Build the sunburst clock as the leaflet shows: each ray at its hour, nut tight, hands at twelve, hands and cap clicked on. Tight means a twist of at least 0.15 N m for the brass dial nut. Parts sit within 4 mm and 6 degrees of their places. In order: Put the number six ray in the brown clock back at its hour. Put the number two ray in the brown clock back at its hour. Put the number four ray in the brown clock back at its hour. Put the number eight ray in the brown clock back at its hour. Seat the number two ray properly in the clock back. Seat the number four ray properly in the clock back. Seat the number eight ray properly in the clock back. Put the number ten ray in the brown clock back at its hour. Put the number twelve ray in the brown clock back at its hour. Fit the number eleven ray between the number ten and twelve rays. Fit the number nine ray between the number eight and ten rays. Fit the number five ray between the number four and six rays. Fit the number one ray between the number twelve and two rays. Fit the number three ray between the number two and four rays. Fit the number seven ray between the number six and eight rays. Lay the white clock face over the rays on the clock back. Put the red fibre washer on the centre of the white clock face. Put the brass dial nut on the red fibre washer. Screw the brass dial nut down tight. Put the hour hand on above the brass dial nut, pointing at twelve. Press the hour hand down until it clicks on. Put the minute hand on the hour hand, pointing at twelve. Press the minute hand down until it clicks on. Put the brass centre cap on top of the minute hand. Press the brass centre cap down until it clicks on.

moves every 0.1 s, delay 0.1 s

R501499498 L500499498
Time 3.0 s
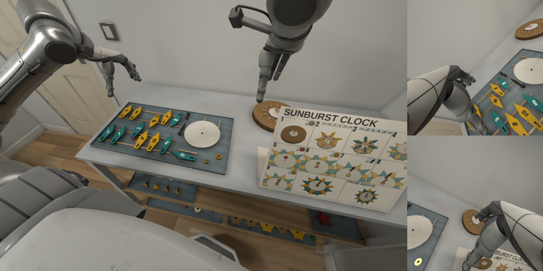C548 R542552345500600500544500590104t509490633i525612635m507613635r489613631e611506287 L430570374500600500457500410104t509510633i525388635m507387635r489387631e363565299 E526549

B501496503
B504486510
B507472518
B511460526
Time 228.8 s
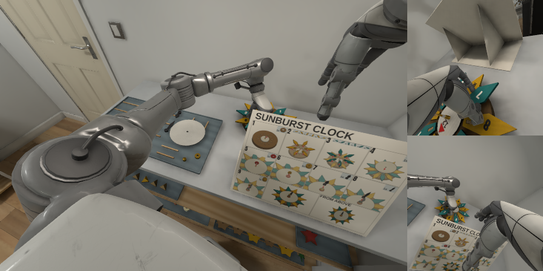C548 R558536312500600500557500582104t509490633i525612635m507613635r489613631e620488251 L561621380491599494443499582017t516472622i517426623m507452570r489454561e479568363 E535548

L500507499e506500499
L499507498
L499507499
hold
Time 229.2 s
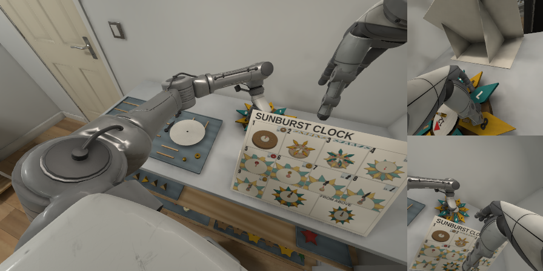C548 R558536312500600500557500582104t509490633i525612635m507613635r489613631e620488251 L561624380490599495442498582017t516472622i517426623m507452570r489454561e479569363 E535548

L500501499
hold
hold
Lt500498500i500502500
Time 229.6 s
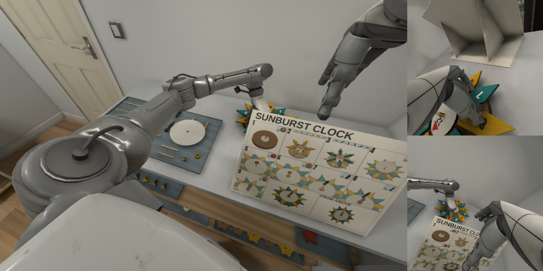C548 R558536312500600500557500582104t509490633i525612635m507613635r489613631e620488251 L561625380490599495442498582017t516472622i517426623m507452570r489454561e480569363 E535548

Lt500501500i500501500
Li500499500
Lt500501500
Lt500501500i500498500
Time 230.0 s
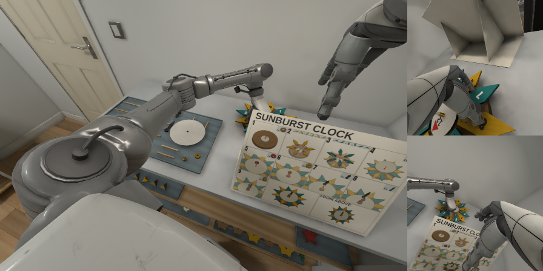C548 R558536312500600500557500582104t509490633i525612635m507613635r489613631e620488251 L561625380490599495442498582018t516473621i517426623m507452570r489454561e480569363 E535548

Lt500502500i500498500
Lt499504500i499496500
Lt499505501i499496500
Lt499506501
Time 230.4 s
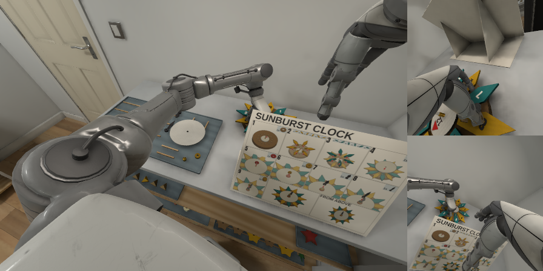C548 R558536312500600500557500582104t509490633i525612635m507613635r489613631e620488251 L561625380490599495442498581020t516473621i517424623m507452570r489454561e480569363 E535548

hold
L500499499t499505501i499497501
L500498499
L500494499t499504501i499497501
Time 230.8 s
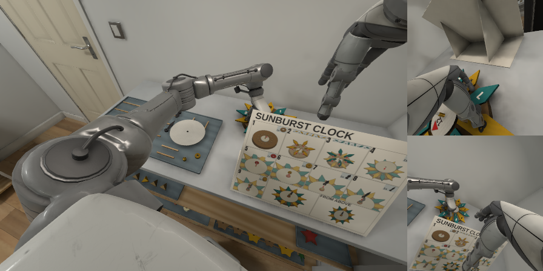C548 R558536312500600500557500582104t509490633i525612635m507613635r489613631e620488251 L561625380490599495442498582023t515476621i517423623m507452570r489454561e480569363 E535548

L499490499
L499486498t500501500i500499500m500500501r500500501
L500484498t500498500i500501500m500501505r500502505
L500487498m500501507r500501506
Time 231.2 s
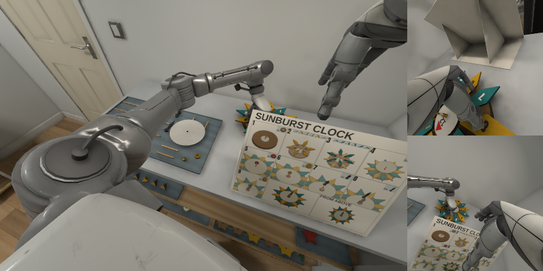C548 R558536312500600500557500582104t509490633i525612635m507613635r489613631e620488251 L561622380490599495442498582028t515480622i517420624m507452570r489454562e479568363 E535548

Lm500501507r500501506
Lt500499500m500500505r500501505
hold
Lr500501502
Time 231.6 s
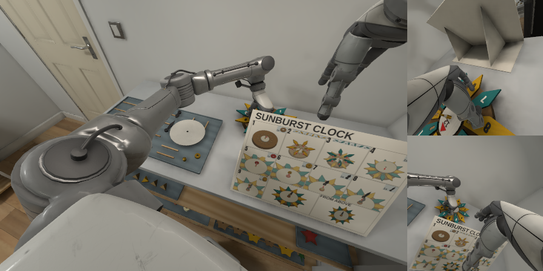C548 R558536312500600500557500582104t509490633i525612635m507613635r489613631e620488251 L561619380490599495442498582025t515478622i517421624m507453578r489456569e479566363 E535548

L500494499
L500486499m500500501
L498479497500495500500
L494476495500487500500
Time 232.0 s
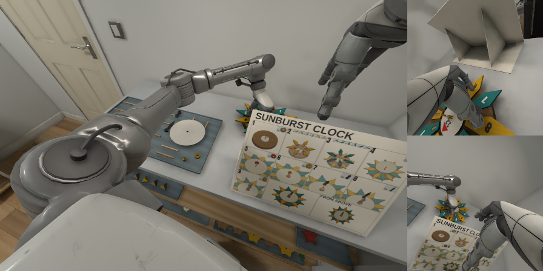C548 R558536312500600500557500582104t509490633i525612635m507613635r489613631e620488251 L561616380490599495442498582025t515478622i517421624m507453580r489457571e479565364 E535548

L491483494500481500500
L490495494500476500500e465501504
L489504493499473500500e461504502
L489505493499472499500
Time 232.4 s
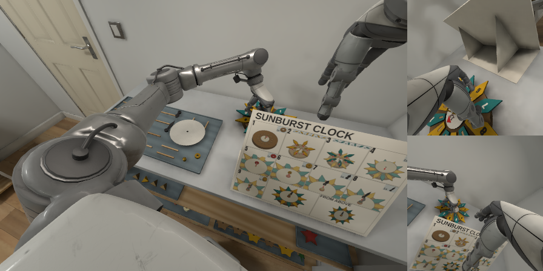C548 R558536312500600500557500582104t509490633i525612635m507613635r489613631e620488251 L559610378491599493423498563025t515478622i517421624m507453580r489457571e466564366 E535548

L490504493500472499500
L490501493500472499500
L490500493499472499500
L490499492499472499500
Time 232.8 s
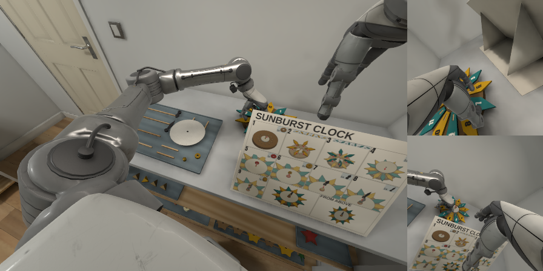C548 R558536312500600500557500582104t509490633i525612635m507613635r489613631e620488251 L554611375495599489403498526025t515478622i517421624m507453580r489457571e449565365 E535548

L491499492500473500500
L491500492500476500500
L493502493500481499500
L495505495500487499500
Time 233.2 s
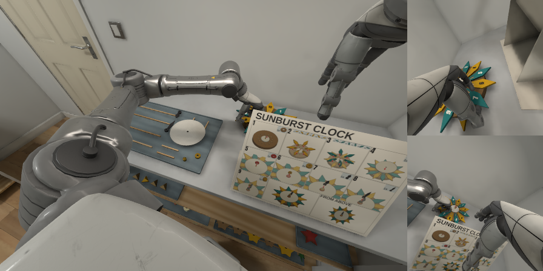C548 R558536312500600500557500582104t509490633i525612635m507613635r489613631e620488251 L550611373500599488401499486025t515478622i517421624m507453580r489457571e438566364 E535548

L497504497500492500500
hold
L500500498
hold
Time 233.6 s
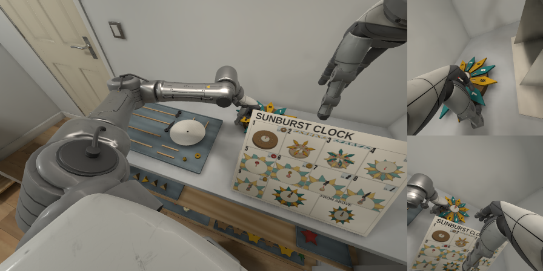C548 R558536312500600500557500582104t509490633i525612635m507613635r489613631e620488251 L549613371503599488404499472025t515478622i517421624m507453580r489457571e435568362 E535548

hold
R500498498 L500497499
R500493498e501496501 L500493499e502493501
R500486498e501489501 L500486498e502486501
R500481498e501483501 L501480498e503482500
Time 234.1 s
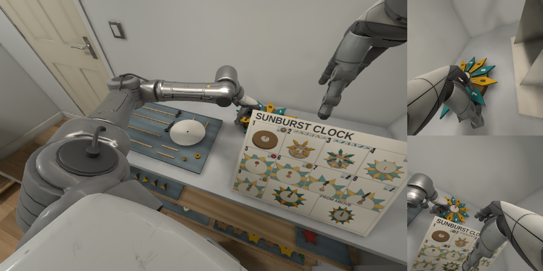C548 R558535312500600500557500582104t509490633i525612635m507613635r489613631e620488251 L549613371503599488404499473025t515478622i517421624m507453580r489457571e435568362 E535548

R500476498e501480500 L500475498e503479501
R501474498e501480500 L500474499e502478501
R501476498e501480500 L500476499e503479501
R500478499e501480500 L501478499e503479501
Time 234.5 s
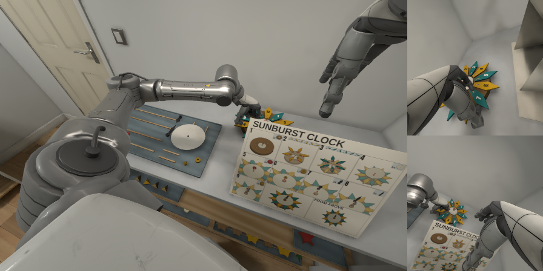C548 R558534312500600500557500582104t509490633i525612635m507613635r489613631e620488251 L549612371503599488404499473025t515478622i517421624m507453580r489457571e435567363 E535548

R500479499e501481501 L501479498e503480501
R500479498e501482501 L500478498e502480500
R500479498e501482501 L500478498e502481500
R500479498e501482500 L500479499e502481500
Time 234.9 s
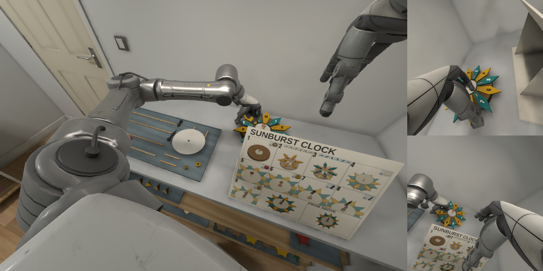C548 R558534312500600500557500582104t509490633i525612635m507613635r489613631e620488250 L549611371503599488404499473025t515478622i517421624m507453580r489457571e435567363 E535548

R500480498e501482500 L500480499e502481500
R501481498e502483501 L500481499e502482500
R501480498e502482501 L500479498e503481500
R500478498e501481501 L500478498e503480500
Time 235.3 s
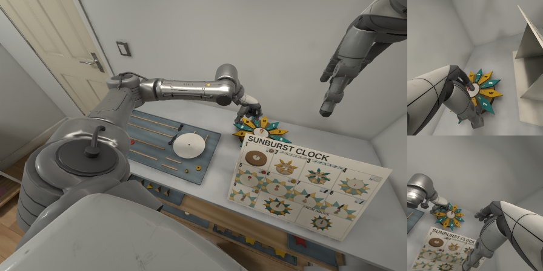C548 R558534312500600500557500582104t509490633i525612635m507613635r489613631e620488250 L549612372503599488404499473025t515478622i517421624m507453580r489457571e435567363 E535548

R500480498e501481501 L500479498e503480500
R500485498e502483502 L500484498e503483500
R500492498e502491502 L501491498e503490500
hold
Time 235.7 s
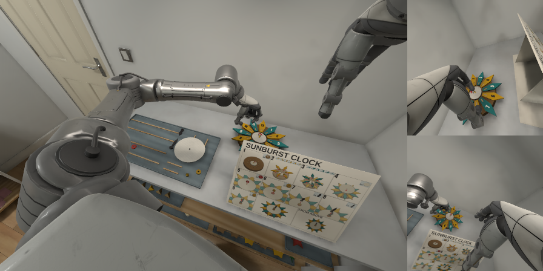C548 R558535312500600500557500582104t509490633i525612635m507613635r489613631e620488251 L549613371503599488404499473025t515478622i517421624m507453580r489457571e435568362 E535548

L500500499
hold
hold
hold
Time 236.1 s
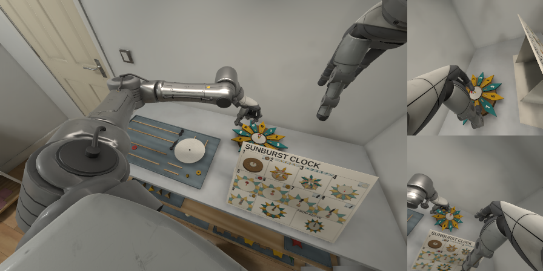C548 R558536312500600500557500582104t509490633i525612635m507613635r489613631e620489251 L549614371503599488404499473025t515478622i517421624m507453580r489457571e435568362 E535548

L500498498 B500500503
B500500513
B500500527
B500500541
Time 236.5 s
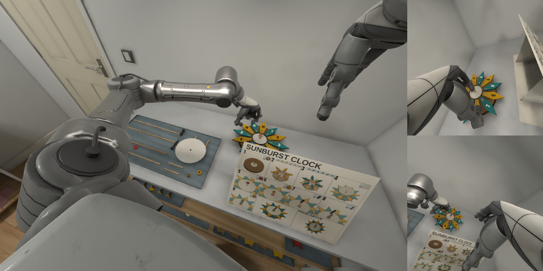C548 R558536312500600500557500582104t509490633i525612635m507613635r489613631e620489251 L549613371502599488404499473025t515478622i517421624m507453580r489457571e435568363 E535548

B500500553
B500500563
B500500569
B500500572
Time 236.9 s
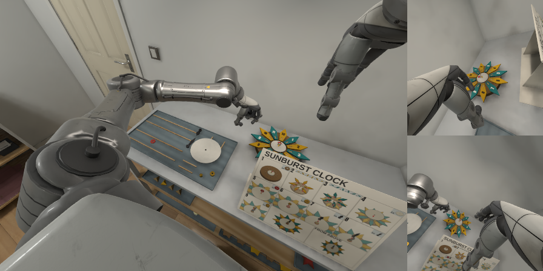C548 R558536312500600500557500582104t509490633i525612635m507613635r489613631e620488251 L549613371502599488404499473025t515478622i517421624m507453580r489457571e435568362 E535548

B500500572
B500500569
B500500563
B500501554
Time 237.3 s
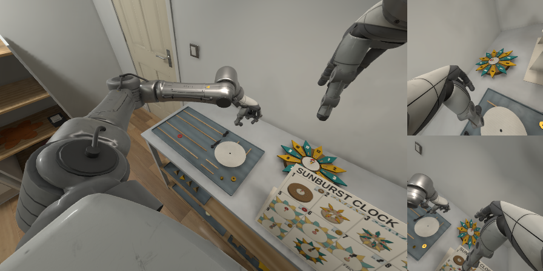C548 R558536312500600500557500582104t509490633i525612635m507613635r489613631e620488251 L549613371503599488404499473025t515478622i517421624m507453580r489457571e435568362 E535548

B500501542
B500500529
B500500515
hold
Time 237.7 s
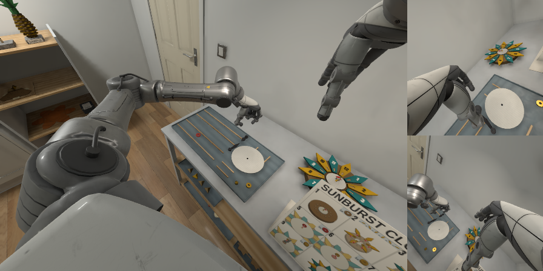C548 R558536312500600500557500582104t509490633i525612635m507613635r489613631e621488250 L549613371503599488404499473025t515478622i517421624m507453580r489457571e436568362 E535548

hold
hold
hold
hold
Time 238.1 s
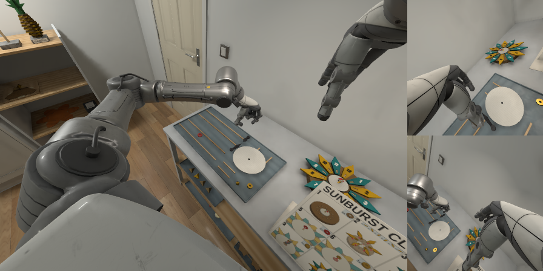C548 R558536312500600500557500582104t509490633i525612635m507613635r489613631e620489251 L549613371503599488404499473025t515478622i517421624m507453580r489457571e435568362 E535548

Ri499500500m500497500
Ri497500500m499479497r499486501
Ri494500500m499449481r499458493
Ri493500500m500442455r500436464
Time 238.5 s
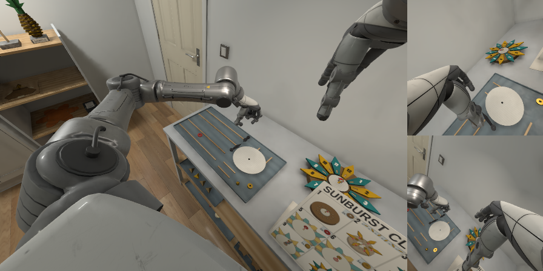C548 R558536312500600500557500582103t509490633i524612635m506605635r488609632e620488251 L549613371503599488404499473025t515478622i517421624m507453580r489457571e435568362 E535548

Rm501462452r501451446
Rm501487468r502477455
Rm501499489
Rm500500496r501499493
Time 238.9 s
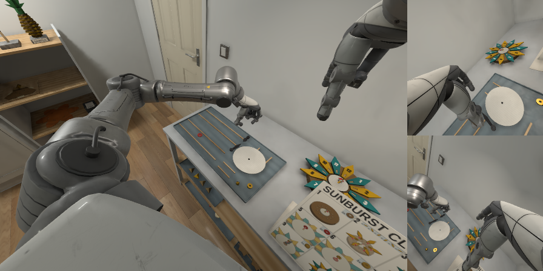C548 R558536312500600500557500582073t509490633i517611635m506547584r489544581e620488251 L549613371503599488404499473025t515478622i517421624m507453580r489457571e435568362 E535548

Rt500503501i499499500r500500495 Li500501500
R502505500t501506501i500496501 L499504497500496500500t501496500i501504500
R504514504t502509500i500493500 L497510496500491500500t501495500i501505500
R508527510501500501500t502510500i500493499 L494521494500484500500t500499500i500501500
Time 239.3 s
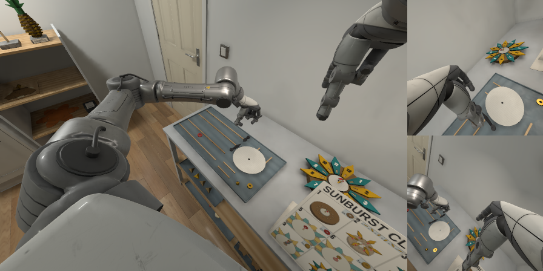C548 R558537313500600500557500582068t509493634i516606636m506547580r489543572e620489251 L549614371503599488405499470023t515477622i517422624m507453580r489457571e435569362 E535548

R512539516t502510500i500493499 L492531492500476500500t500497499i500504499m500500499r500500499
R514547520501500502500t502510498i500493499 L491537490500472499500t500499500i500501500m499500500r500500501
R514551521502500502500t502510494i500492496 L491538490500470499500t500497499i500503499m500500499r500500499
R514553521502499502500t503510491i500490492 L491537490501469500500t500500501i500499500r500500501
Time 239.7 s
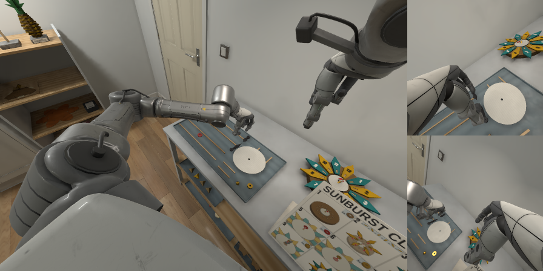C548 R562553320498600500557501582049t511507634i516597635m506547580r489543571e624499255 L546626369507599489419499441017t516473622i517427623m507453580r489457571e432582357 E535548

R514553520502497502500t503509490i500490490 L490536489501469500500m500500501
R514554519502496502500t502509494i500491492 L490534489501469500500i500499501m500500501
R513554519502496501500t502509497i501491496 L491533489501469500500
R513554520502494501500i501491499 L491536489500470501500e517537476
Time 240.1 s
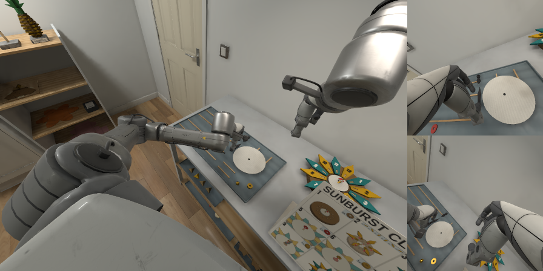C548 R568577330495600502554501584029t515519623i517583625m506547580r489543571e629514259 L541642365513599493454500411018t516473623i518426623m507453580r489457572e434601347 E535548

R513554520502493502500i500496500 L491541490500473501500e516533476
R514553521503491502500t500503500i500497500 L494537493501481501500e512525480
R515553521503490502500t499497502i501495499 L497529496501491501500
R515552523502488502500t500497500i500499500 L499517498
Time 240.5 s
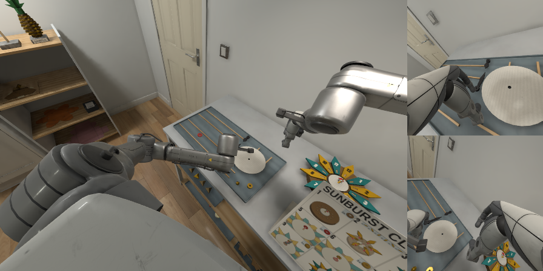C548 R574600339493600502545501589019t516526622i517575623m506547580r489543571e632531261 L538658362514599498491499400018t516473623i518426624m507453580r489457572e439615337 E535548

R515552524502486502500t500502500 L499506498501499500500
R515552524502486503500t501511497i501492497m500500499r500501499
R515553522502486503500t500501500i500500501m500499500
R514554519502487502500t500500501i500502501m500500501r500500501 L500499499
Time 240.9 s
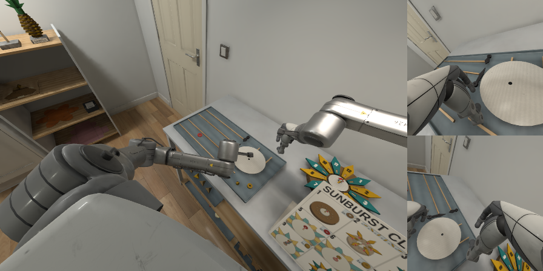C548 R580624350489599501526502597016t516528622i518572623m506547580r489543571e633547261 L537663362514599499494500400018t516473623i518426624m507453580r489457572e440617335 E535548

R511555516502489502500t499497501m500500501r500500501
R508555512502492501500
R505552508502495501500
R503542504502497501500
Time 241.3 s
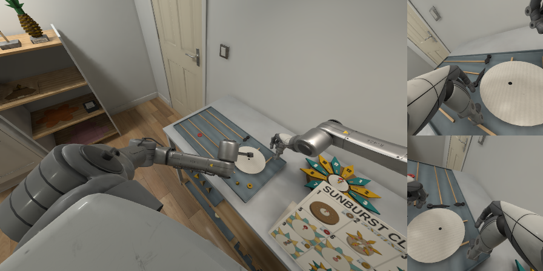C548 R584648357487599499509502600017t516527622i518574624m506547580r489544572e629563263 L537663362514599499494500400018t516473623i518426624m507453580r489457572e440617335 E535548

R502529501502499500500
R500516499
hold
hold
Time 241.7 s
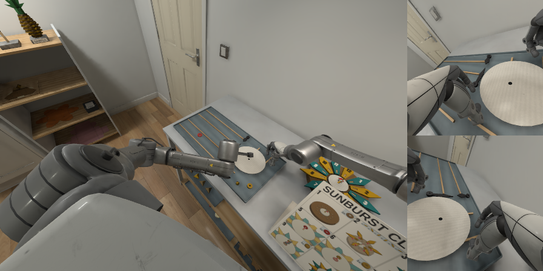C548 R585663359486599500506501600017t516527622i518574624m506547580r489544572e625572264 L537663362514599499494500400018t516473623i518426624m507453580r489457572e440617335 E535548

hold
R500499499
hold
L499499500
hold
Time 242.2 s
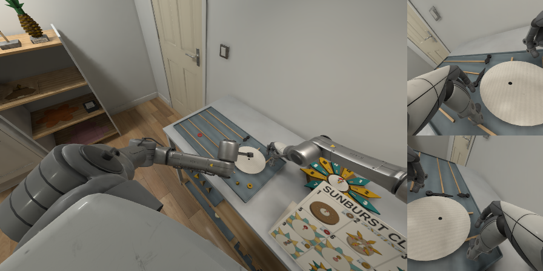C548 R585663359486599501507500600017t516527622i518574624m506547580r489544572e625573264 L537663362514599499494500400018t516473623i518426624m507453580r489457572e440617335 E535548

hold
R499503499 L501503498
R499507500 L501508498
R500510499 L501511498
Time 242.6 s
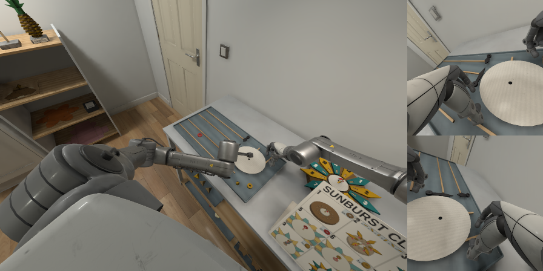C548 R585664359486599501507500600017t516527622i518574624m507547580r489544572e625573264 L538664362514599499494500400018t516473623i518426624m507453580r489457572e440617335 E535548

R500511498 L500511499
R500510498 L500509499
R499507498 L500507499500500500500
R499504499 L500504499
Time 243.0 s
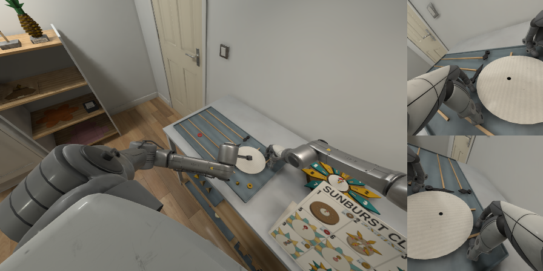C548 R585669359486599501507500600017t516527622i518574624m506547580r489544572e624576264 L538669362514599499494500400018t516473623i518426624m507453580r489457572e440619333 E535548

R499502499 L500502499
R497500499 L501501499
R495500499i499500500 L504501499t500499500
R495500499 L505501499i500501500
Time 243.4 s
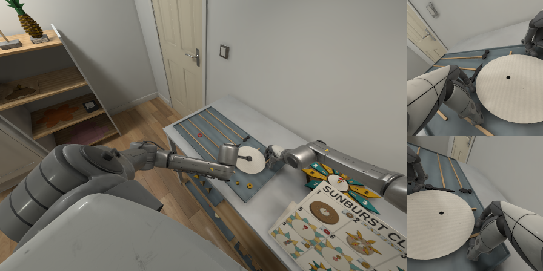C548 R585670359486599501507500600017t516527622i518574623m507547580r489544572e623577265 L538669362514599499494500400017t516473622i518426624m507453580r489457572e440619333 E535548

R495500499 L505501499t500499500
R495500499t500501500 L504501498
R495499499t500501500 L503500498
R495496499i499501501 L503496498e504497504
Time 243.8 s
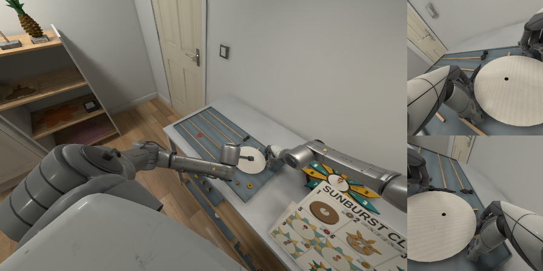C548 R584670359487599501507500600017t516527622i517574623m507547580r489544572e622577266 L540669362514599499494500400016t516472622i517427623m507453580r489457572e442620333 E535548

R496491499 L503491499
R497482499 L503483499500501500500t500500499
R498475499i500499500 L504476499
R504470498500503500500t500501500i500499499 L510470502500503500500
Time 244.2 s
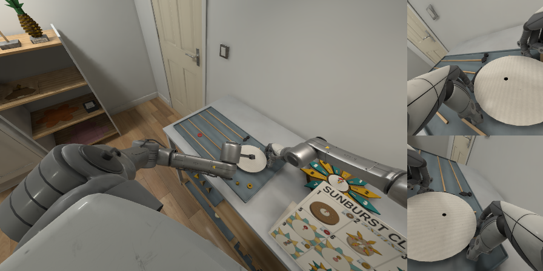C548 R584665359487599501507500600017t516527622i517575624m507547580r489544572e624575265 L540665362513599499493500400017t516472622i517426624m507453580r489457572e442618334 E535548

R510468498500505501500i500498499 L517467506500506500500e515486517
R518470499500507501500 L526469510500508500500e520482521
R524474499500510500500 L532473514500510500500t500500501
R526476499500511500500 L535476515500512500500
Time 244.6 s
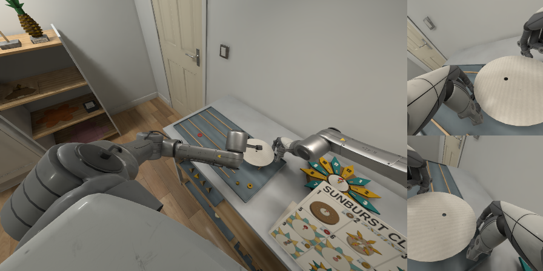C548 R591652359486599503517500599017t516527622i517575624m507547580r489544572e629567263 L548653366513599498484500401017t516472622i517426624m507453580r489457572e447613340 E535548

R525478499500511500500i500498499 L536476515500513499500
R524477499500511500500 L535476515500512499500
R523476498500512500500 L534475514500512499500
R522475498500512500500t500502500 L535474514500513499500e527476516
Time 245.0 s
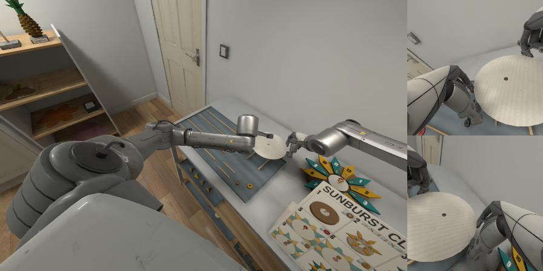C548 R603643359487599505533500594017t516527622i517574623m507547580r489544572e633560259 L562644373512599495467500405017t516473623i517426624m507453580r489457572e457606347 E535548

R521474499500511500500i500498500 L535473514500513499500
R521473500500511500500 L535471513500512499500
R521472500500511500500t500501499 L535471513500512499500i500500499
R522472501500511500500i500497499 L536471513500512499500
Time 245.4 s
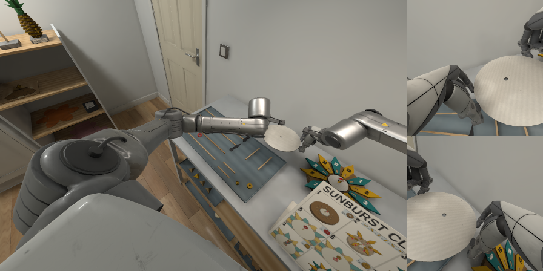C548 R614633359488599507550500587017t516528623i517575624m507547580r489544572e636554255 L576633380511599493451499413017t516473623i517426624m507453580r489457572e467596353 E535548

R522474501500511499500 L537473512500511499500t500499499
R521481501500510499500 L535480511501510499500
R518489501500508500500 L531489508501510499500
R510500501500505500500 L520499504
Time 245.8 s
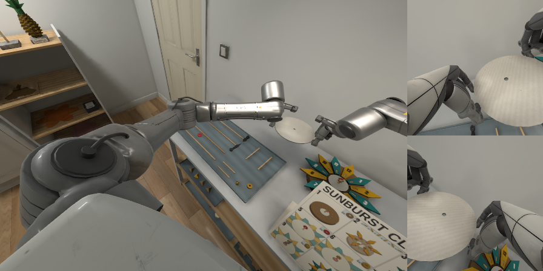C548 R625624359489599509563500578017t516528622i517574624m507547580r489544572e637548254 L590624387510599491438499422017t516472622i517426623m507453580r489457572e480586356 E535548

R502506501500502500500t500501500 L510506500500503499500i500500501
R498505501 L503505498
hold
Lt500499500
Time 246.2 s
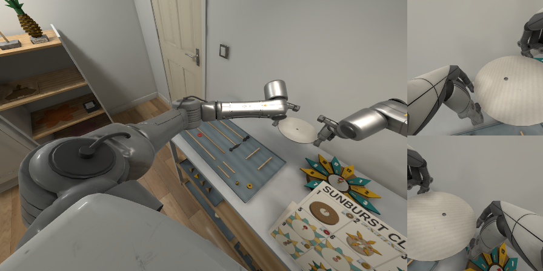C548 R627626359489599509566500575017t516528622i517574624m507547580r489544572e637549254 L594626388510599490434499425017t516472622i517426624m507453580r489457572e485585355 E535548

Ri500497499
hold
Lt500500501i500501500
B500499499
Rt500501501 B500498497
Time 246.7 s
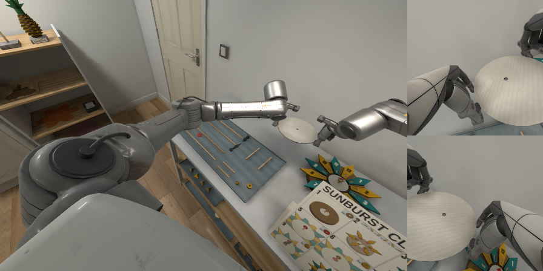C548 R627626359489599509566500575017t516528622i517574623m507547580r489544572e637549254 L594626388510599490434499424017t516472622i517426624m507453580r489457572e484585355 E535548

B499498494
B499497491
Lt500499499 B499495488
Li500500499 B499494487
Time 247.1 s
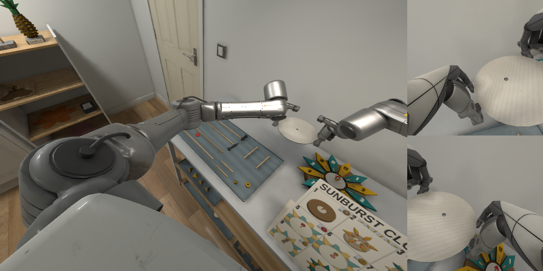C548 R627626359489599509566500575017t516527623i517574623m507547580r489544572e637549254 L594626388510599490434499424017t516473623i517426624m507453580r489457572e485585355 E535548

Rt500502499 B499494486
B499494484
B499494483
Li500501500 B499493484
